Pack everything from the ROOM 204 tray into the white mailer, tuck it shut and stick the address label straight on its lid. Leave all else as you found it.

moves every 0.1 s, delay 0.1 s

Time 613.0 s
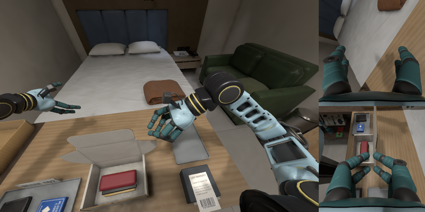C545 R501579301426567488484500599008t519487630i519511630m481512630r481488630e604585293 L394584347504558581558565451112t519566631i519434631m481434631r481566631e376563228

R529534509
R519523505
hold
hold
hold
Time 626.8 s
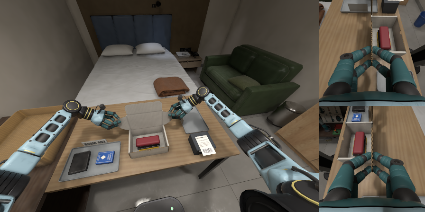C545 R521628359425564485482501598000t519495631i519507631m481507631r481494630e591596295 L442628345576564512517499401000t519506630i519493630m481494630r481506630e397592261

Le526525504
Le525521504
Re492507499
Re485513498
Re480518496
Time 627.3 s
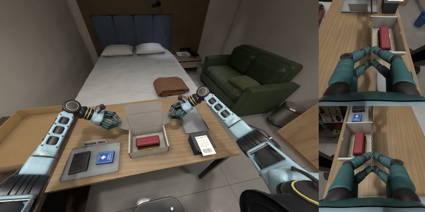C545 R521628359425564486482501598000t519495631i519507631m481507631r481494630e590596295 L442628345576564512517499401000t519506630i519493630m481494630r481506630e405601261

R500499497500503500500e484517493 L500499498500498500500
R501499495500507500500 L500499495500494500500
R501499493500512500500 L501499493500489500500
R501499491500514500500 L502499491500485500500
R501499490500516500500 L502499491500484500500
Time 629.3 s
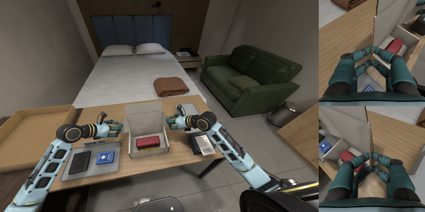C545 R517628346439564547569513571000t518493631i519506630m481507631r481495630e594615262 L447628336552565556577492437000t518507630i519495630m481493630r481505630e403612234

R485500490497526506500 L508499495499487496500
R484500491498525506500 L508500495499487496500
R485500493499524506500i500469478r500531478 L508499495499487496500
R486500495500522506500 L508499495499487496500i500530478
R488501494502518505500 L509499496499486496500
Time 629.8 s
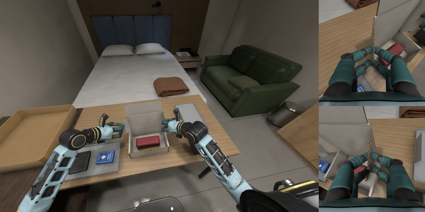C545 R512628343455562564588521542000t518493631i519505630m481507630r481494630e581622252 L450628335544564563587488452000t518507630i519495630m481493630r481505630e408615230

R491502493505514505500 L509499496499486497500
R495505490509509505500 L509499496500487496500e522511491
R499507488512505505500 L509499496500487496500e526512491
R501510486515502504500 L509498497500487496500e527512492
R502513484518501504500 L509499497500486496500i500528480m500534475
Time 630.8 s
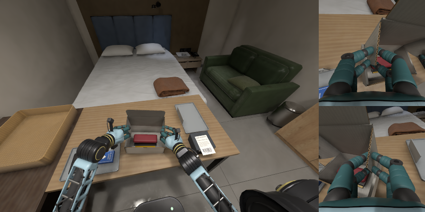C545 R511634336459527587591518537000t519493632i519505630m481505629r481493631e575620225 L457629334520560578597480490000t518510631i519498628m481490632r481504630e427624223

R502525488522498502500 L510501497503485497500i500522486m500538471
R501523490518499502500t500525484i500468476m500470479 L506504493507490498500
R501522491515499502500 L503506491510494500500i500520489
R501521492510500501500 L502510488512497501500
L501512487515499501500
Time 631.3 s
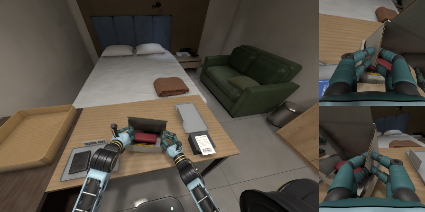C545 R511640332456502590590511543000t519493631i519505630m481503628r481491631e564617215 L461630332508550586598478503000t517511631i519499627m481490632r481504630e439625215

R502511497 L501514485518500502500t502473485i500519489m500538470
L501517483519502503500
L501518484520503504500
Ri500470478 L501519485520503505500
L502520487520503505500t500474485i499521487m499536473
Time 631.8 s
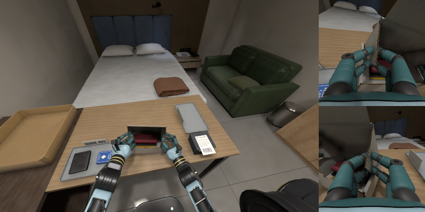C545 R511642331457498590590509543000t519492632i519504629m481504629r481491631e560617214 L461635327508526596599483497000t519510631i519497629m481492630r481505630e442620200

L503519488520502504500
Ri500471479m500470478 L503517490518501503500t500474484i499523486m499533475r499468477
L502514492516500502500i499524484
L501509495512500502500
Ri500472481m500469477r500533477 Li499526483m499531477r499467476
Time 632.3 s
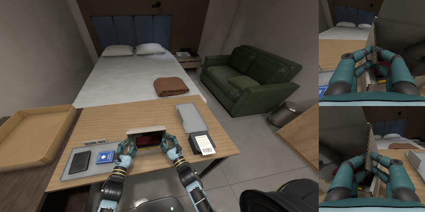C545 R511643331457498590590508543000t519491631i519503629m481505629r481492631e560617214 L462642322509504600599490492000t519508631i519496630m481495628r481507630e453617195

L500502499
Lm499530479
hold
hold
R501499500t500514493i500485492m500482490r500518490
Rt501500500i500501500m500499500r500499500
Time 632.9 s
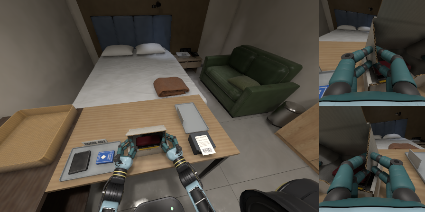C545 R511643331457498590590508543000t519491631i519503629m481505629r481493631e559617214 L462643322508501600599491492000t519508631i519496630m481495628r481507631e455617195

R502499500t500498500i500502500m500502500r500498500
Rt500497500i500504500m500503500r500496500 Lt500475484m500529480r500466475
Rt500491499i500511500m500510499r500489499
R501500500t500483499i500522502m500520500r500483500
Rt500487500i500517502m500521500
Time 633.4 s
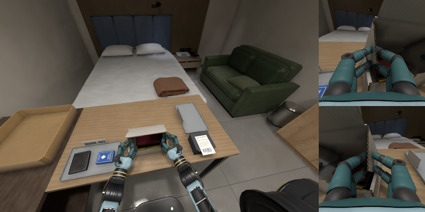C545 R512643331457498590590509543012t519483631i519511629m481514630r481485631e560617214 L461643322508500600599491492000t519508631i519496630m481495628r481507631e455617195

R502500500t500494500m500511501r500492500
Rm500502500
R502500498
R502500489i500501500m500498500
R504498478500499499500
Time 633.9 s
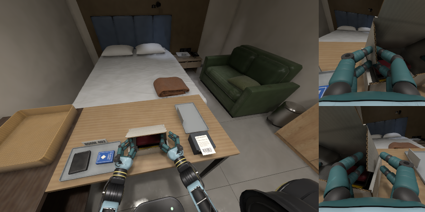C545 R513643331457499590590509543035t519474631i519525631m481527631r481474632e561617214 L462643322508500600599491492000t519508631i519496630m481495628r481507631e455617195

R511492466498496497500
R519484462496491494500t500495499i500506500m500505500r500495499 Lt500474483m500529481
R528475470494487491500t500495499
R534468482492484489500t500495500i500506500m500505500r500495500
R535464496492482488500t500495500i500506500m500505500r500494500
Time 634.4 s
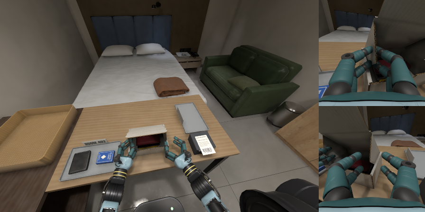C545 R520638319449507585586505551044t519469630i519530631m481530631r481470631e575610207 L462643322509500600599492491000t519508631i519496630m481495629r481507630e455617196

R533464505491481488500t500494500i500506500m500506500r500493500
R529465513491481487500t500495500i500506500m500506500r500494500
R524467517492482488500
R513476514495487491500
hold
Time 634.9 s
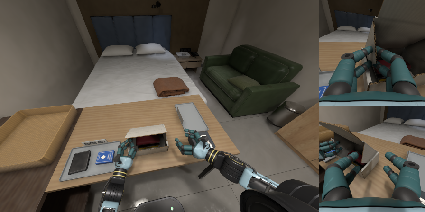C545 R531626320433526569572500570057t519463631i519537631m481537631r481463631e618588229 L461643322508500600599491492000t519508631i519496630m481495629r481507631e455617195

R500494503e505492510
Re499501499 Lm500529482r500466474e504500501
R500498500500500500500e498504495
Re497505495
hold
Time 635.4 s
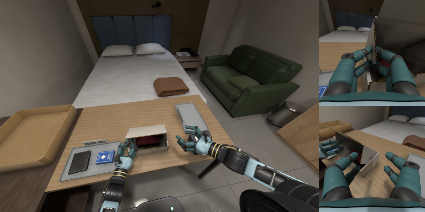C545 R533622322430530564567499574059t519463631i519538631m481537631r481463631e623581237 L461643322508500600599492492000t519508631i519496630m481494629r481507630e456617195

Re497505495
R499500499
Re495507492
Re494508491
Re492510489
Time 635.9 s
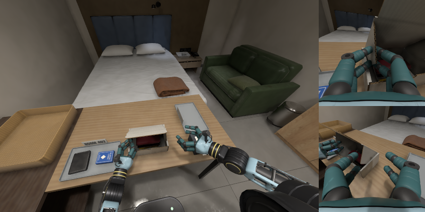C545 R533622323430530564567499574059t519463631i519538631m481537631r481463631e622583235 L461643322508500600599492492000t519508631i519496630m481494629r481507630e456617195

Re490513486
Re485519481
Re476527474
R499499499t500498500i500502500m500502500r500498500e466534468 Lt500474482m500528482
R501493507499495497500t500496500i500503500m500503500r500496500e470534484
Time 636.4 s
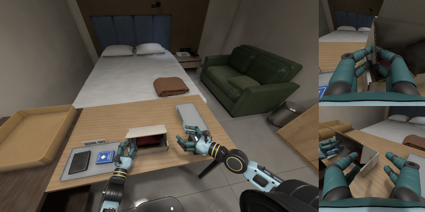C545 R533623323430530564567499574059t519463631i519538631m481537631r481463631e617589228 L461643322508500600599492492000t519508631i519496630m481494629r481507630e456617195

R505485517496489493500t500498500i500502500m500502500r500498500e490522515
R506480528493484489500t500495500i500505500m500505500r500495500
R505478535491482487500t500498500i500502500m500502500r500498500
R499477537491482487500t500494500i500506500m500507500r500493500
R494476537491482487500t500498500i500502500m500502500r500498500
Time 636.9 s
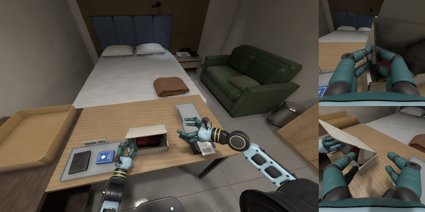C545 R534617331424543549553498585068t519458631i519542631m481542631r481458631e614597235 L461643322508500600599492492000t519508631i519496630m481494629r481507630e456617195

R488475535491482486500t500493500i500507500m500507500r500493500
R485476532491482486500t500498500i500502500m500502500r500498500
R481477529491483486500t500493500i500508500m500508500r500493500 Lm500528483
R475477526491482487500t500499500i500503500m500503500r500498500
R468478522492482487500t500493500i500508500m500508500r500492500
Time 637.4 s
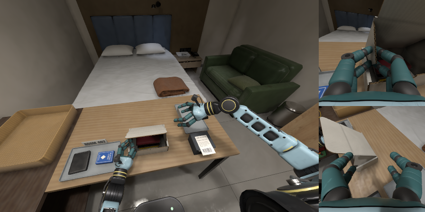C545 R529609344424562522530503595083t519450631i519549631m481549631r481451631e617589269 L461643322508500600599492492000t519508631i519496630m481494629r481507630e456617195

R462479518492481486500t500498500i500502500m500502500r500497500
R458482512492481486500t500492500i500508500m500508500r500491500
R455484508492481486500t500498500i500503500m500503500r500497500
R453487503492481486500t500492500i500509500m500509500r500491500
R452491499492481486500t500497500i500503500m500503500r500497500
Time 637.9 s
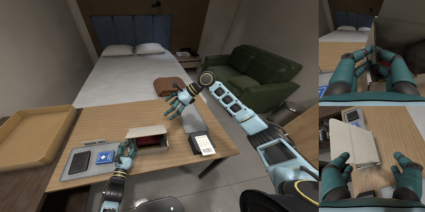C545 R514602350435576493504512599096t519443631i519556631m481556631r481443631e597590296 L461643322508500600599492492000t519508631i519496630m481494629r481507630e456617195

R450495495492482487500t500492500i500509500m500509500r500492500
R448499491493483487500t500494500m500506500
R447506483495487490500 Lm500527484r500466473
R448515476497492494500
R461521473 L500499499
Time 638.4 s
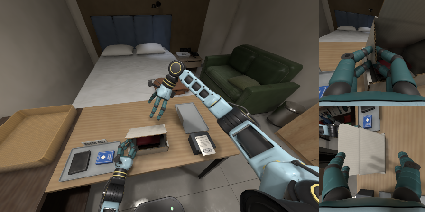C545 R494602346453584471484524596112t519434631i519566631m481566631r481434631e572582311 L462643321508500600599492492000t519508631i519496630m481494629r481507630e457617194

R478523475
R492521479500500499500
R499519482499499497500
R501517485497499494500
R500517486496498492500
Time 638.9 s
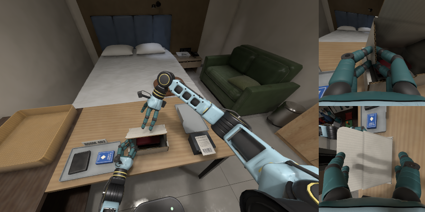C545 R486611338457585469482526595112t519434631i519566631m481566631r481434631e567587310 L462643322508500600599492492000t519508630i519496630m481494629r481506630e456617195

R500518487495497490500
R500520488495497489500
R500521490495497489500
R500522491495496489500
R500523493495496489500
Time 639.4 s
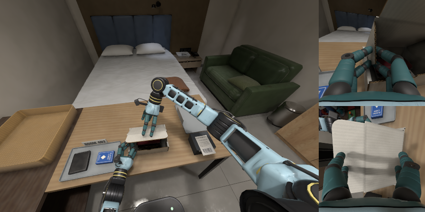C545 R486619333470587461483535592112t519434631i519566631m481566631r481432630e563588309 L462643322508500600599492492000t519508630i519496630m481493630r481506630e457617195

R499524494496495489500 Lt500473482i500525484
R499524496497495489500r500506502
R499523497498495489500r500508503 Lm500529482r500467474
R499521499501496490500r500511504
R498518501504496492500r500513505
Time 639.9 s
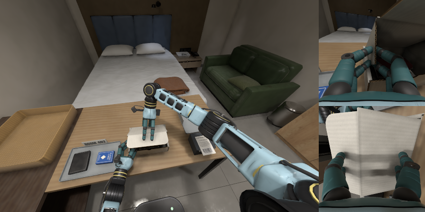C545 R486628331487587453484545588112t519434631i519566631m481566631r481426628e554587310 L462643322508499600599492492000t518508630i519496630m481493630r481506630e457617195

R498516503507496493500r500514505
R498514503507496493500t500502500i500499500m500499500
R498512503506497494500r500511504
R499510503505497495500t500503501i500499500r500510504
R499507502504498496500r500510504
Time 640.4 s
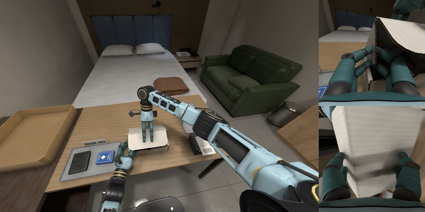C545 R486633333499591458483541590112t519433630i519566631m481566631r481431629e548585310 L462643322508500600599492492000t518508630i519496630m481493630r481506630e457617195

Rm500498501r500510504
Rt500503502r500510504
Rt500503501r500510503
Rr500510503
hold
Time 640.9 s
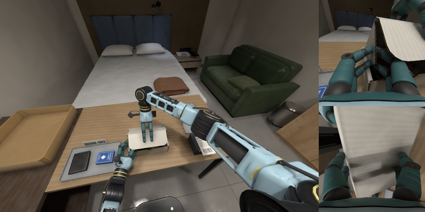C545 R486634333502592460483539590112t519435631i519565631m481565631r481435631e546584310 L462643322508501600599492492000t518508630i519496630m481493630r481506630e457617195

Rt499502501i500499500
Lt500481489i500517491m500519490r500477485
Lt500495498i500504498m500505498r500494497
L499499498t500502500i500498500m500499500r500502500
Rt500502500 Lt500503500i500497500m500497500r500503500
Lt500506499i500491500m500494500r500507500
L499501499t500517500i500479500m500482500r500519500
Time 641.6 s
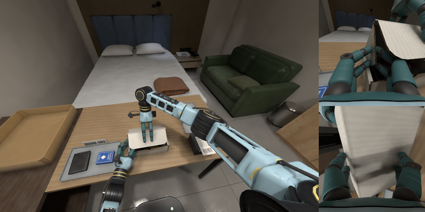C545 R486634333503592460483540590112t518436632i519565631m481565631r481437632e546584310 L461643322508499600599492492002t518511631i519493630m481490630r481508630e457617195

Rt501500500r500506502 L499501499t501519499i500482500m500480500r500516500
Rm500498500 L498501499t501517499i500489500m500488500r500511500
Rr500506502 Lt500510499m500497500
Rr500506502 L499501499t500505500
L500500498t500501501
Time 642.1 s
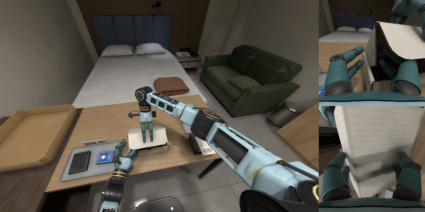C545 R486634333503592460483540590112t519436631i519565631m481565631r481436631e546584310 L461643322509499600599491491042t519533630i519475631m481472630r481525631e456617195

Rt500500501r500506502 L502500492t500498501m500501501
Rt500499500 L504500485t500494501
Rm500499501r500505502 L508499473t500493500
L508498466500501500500t500494500
L501496464498503502500
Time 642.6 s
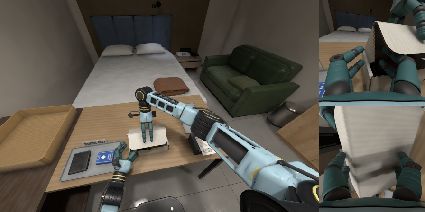C545 R486635333503592460483540590112t519435631i519565631m481565631r481435631e546584310 L462643318509499600599491491039t519530631i519475631m481474631r481526631e457615192

Rt500501501i500498501m500497501r500504502 L489493469496506504500
R500501500501500501500t500507502i500490503m500489503r500511503 L473489477492509507500
R500502501502500501500r500510503 L461485484490513509500t500492501i500507501m500509500r500493501
R500504500504500501500m500491503r500510503 L456482491488515510500t500489501i500511501m500512500r500489501
R500505499505500502500m500491502r500509502 L459480497488516510500t500496500i500503500m500503499r500497500
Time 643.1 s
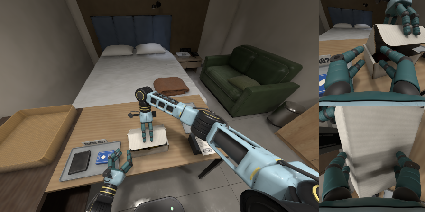C545 R486635334502592461483539591107t519438632i519561632m481563632r481437632e546584310 L456641306517508598598497483033t519524631i519476631m481476631r481524631e441608181

R500506499506500502500i500495501 L468480503487516511500t500491496i500514495m500514495r500486495
R501507499507500502500i500495501 L477480508487516511500t500497499i500503499m500503499r500496499
R500507499507500502500t500503501r500508502 L483481511487516512500t500489497i500515495m500515495r500485495
R500507498507500502500t500504501 L485482512487516512500t500484493i500523488m500523488r500477488
R500507499507500502500 L485482513487515512500t500502501i500496502m500496502r500504502
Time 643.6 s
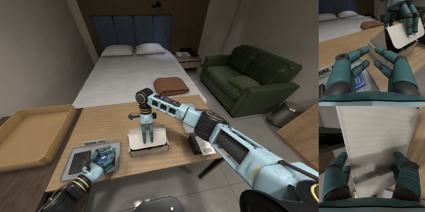C545 R486637334501595469483530594101t519439632i519556633m481558633r481439632e550586310 L443634307536529589592505461008t519512630i519489629m481489629r481511629e397592191

R501507499506500502500r500508502 L489483512488514511500i500491505m500492504r500508504
L495488509492510507500m500492504
L501493505e489478521
Ri500499500 Le499499503
Li500499500e502506495
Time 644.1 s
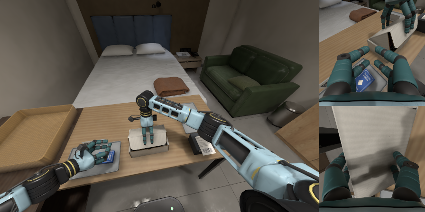C545 R486638334499597477482523596098t519441633i519555634m481555633r481440633e553588309 L439629310546546576583509444011t519514630i519487631m481487631r481513631e379568210

Lt500500501e504510492
Rt500503500r500507501 Le504510492
Le505511492
Ri500498500m500498500r500507501 Le506513491
Rt500504501i500496500m500496500r500509502 Le508516489
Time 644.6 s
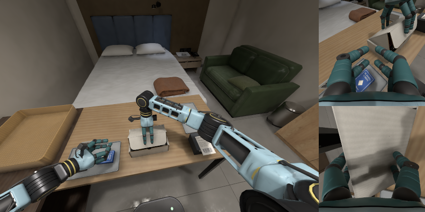C545 R486638334499597477482522596097t519442632i519555634m481556633r481441632e554588310 L439628311546546576582510444012t519514631i519486631m481486631r481514631e380572208

Rt500506501i500494500m500494501r500511502 Le511521486
R500501500t500507501i500493501m500492501r500513502 Le515526483
Rt500507501i500491501m500490501r500514502 L501500499e521534479
Rt500507501i500489501m500487501r500514501 Le530542477
R501502499500500500500t500507501i500487501m500485501r500514501 L500496502497504502500e521533489
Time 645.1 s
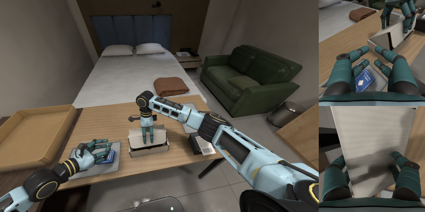C545 R486639334499597477482522596091t519445633i519553633m481554633r481446633e554588309 L439629311546546576583510444012t519514631i519486631m481486631r481514631e385581202

R501503498502500501500t500507500i500485500m500483501r500514500 L497492506493509506500e500510511
R501503498502500501500t500507500i500484500m500481501r500515500 L495490511489513509500
R501504498502500501500t500508499i500482499m500479499r500516499 L495492516488515511500
Rt500509499i500481499m500477499r500517499 L496495514490513509500
R501503497500500500500t500511499i500478498m500475498r500518498 L497497509493508506500
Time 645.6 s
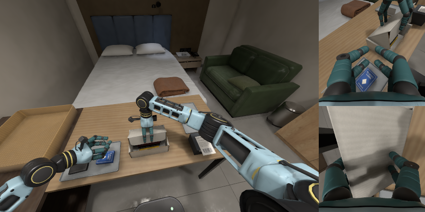C545 R486639334498598481482519597074t519454633i519545633m481548633r481456633e555588309 L438627313550557565575510434012t519514631i519486631m481486631r481514631e385585206

Rt500509499i500481498m500478498
Rt500506499i500484498m500481498r500511499
Rt500499500i500492499m500489499r500502500
Rt500495500i500499500m500496500r500497500
Rt500494500i500501500m500499500r500494500
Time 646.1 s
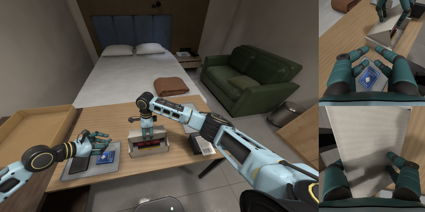C545 R486639334498599483482516597063t519461631i519540632m481543632r481463632e555589309 L437626316552563558569509428012t519514631i519486631m481486631r481514631e382582213

Rt500495500i500502500m500499500r500496500
Rt500497500i500503500m499500500r500497500
Rt500498500i500504500m500501500
Rt500498500i500505500m500501500r500499500
Rm500501500
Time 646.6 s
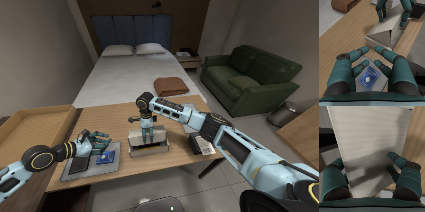C545 R486639334498598482482517597076t519452631i519544631m481546631r481452632e555589309 L437626316551563558569509428012t519514631i519486631m481486631r481514631e382582213

Rm500502500
Rr500501500
Rm500502501r500501500
R502504499502500501500r500501500 L501500505496504503500
R502507498504499501500t500500499i500501500 L500501512492509507500
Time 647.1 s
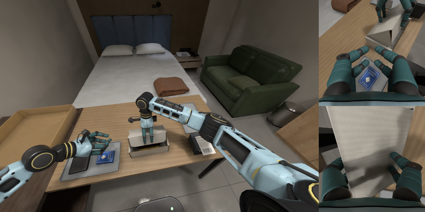C545 R486639334498598481482518597082t519450631i519548631m481549631r481450631e555589309 L437626316551563558569509428012t519514631i519486631m481486631r481514631e382582213

R503509497507499502500e511503499 L500501518489514510500
R503510496509500502500r500501500e513504499 L500502521487516511500
R503511495510500503500t500501501i500501500 L502501521487516511500
R503512495511500503500 L503500520487516511500
R503512495511500503500 L503499517489514510500
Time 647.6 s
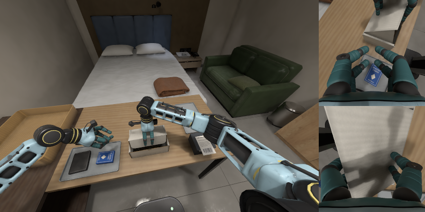C545 R486642333496600493481506598085t519448631i519549631m481550631r481448631e559590309 L437628323551578537553504416012t519514631i519486631m481486631r481514631e384589228

R502511495510500502500 L502499513492511508500
R502510496508500502500 L501500508495506505500
R502509496507500502500 L501500504
R502507497
R502506498502500501500t500501500m500499500
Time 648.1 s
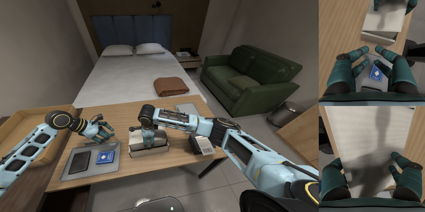C545 R486645331493600507481492598085t519448631i519550631m481551631r481448631e564592307 L437628327548585523543500410012t519514631i519486631m481486631r481514631e388593242

Rm500499500r500501500
Rt500499500i500501500m500500501r500499500
Rt500497500i500503500m500502500r500497500
Rt500495500i500505500m500505500r500495500
Rt500490500i500513500m500512500r500490500
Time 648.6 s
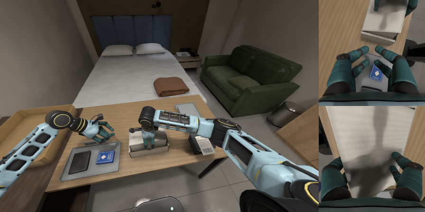C545 R486646331493599509481490598089t519446631i519551631m481552631r481445630e565593307 L437628327548585523543500410012t519514631i519486631m481486631r481514631e388593242

Rt500490500i500513499m500512500r500491500
Rt500492500i500511500m500510500
R501498498t500499500i500502500m500503500r500499501
R503492489t500503500i500498500m500498500r500502500
R505485480t500504500r500503500
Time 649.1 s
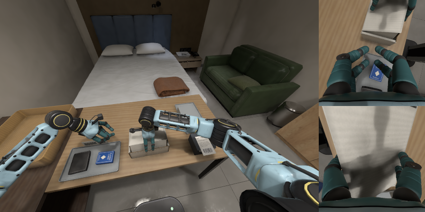C545 R487646330493599508481491598112t519434631i519565631m481566631r481435631e565593306 L437628326548585523543500410012t519514631i519486631m481486631r481514631e388593241

R506479470499500500500i500498500m500497500r500502500
R507477465
R508479463500500500500
R508482464502500500500
R507491469e507501498
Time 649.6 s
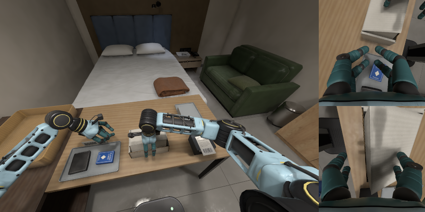C545 R489638319492599508481491598109t519438631i519562631m481562631r481437631e568593306 L437628326548585523543500410012t519514631i519486631m481486631r481514631e388593241

R505501475502500500500e505502498
R504511481
R504518485
R503520489499500500500
R503521491496500499500
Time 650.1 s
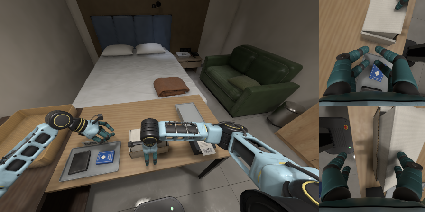C545 R490641310492599511481488598109t519438631i519563631m481564630r481437631e570595305 L437628326548585523543500410012t519514631i519486631m481486631r481514631e388593242

R502519493495500499500
R502517495494500499500m500497502
R502515496494500499500m500496502 L501499499
R502512498i500498501m500495502
R501509498497500500500m500494502
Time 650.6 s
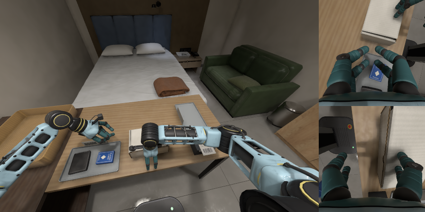C545 R491648308494600504481495598109t519438631i519563631m481565630r481437631e571597303 L437628326548585523543500410012t519514631i519486631m481486631r481514631e388593242

hold
R501497499m500493502
R501488499i500499500
R501487499i500500499m500493502
Ri500501499m500499500
